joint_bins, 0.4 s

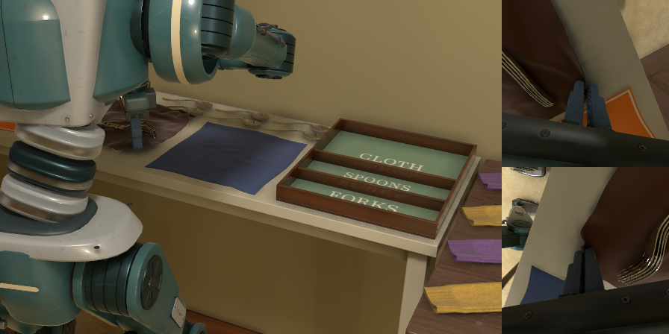R joints 63 15 -90 96 63 -87 -34, 382 1 21, 0 -1 -100, 89 45 0, 3. L joints 60 43 -81 100 67 -83 -92, 434 185 20, -1 0 -100, -50 86 1, 7. Torso joints 378. Base. Camera -992 -493 719, 87 16 -46, 18 -98 1

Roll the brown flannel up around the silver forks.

128 130 127 132 128 129 125 11 126 132 128 136 125 127 141 17 128 128 128 128
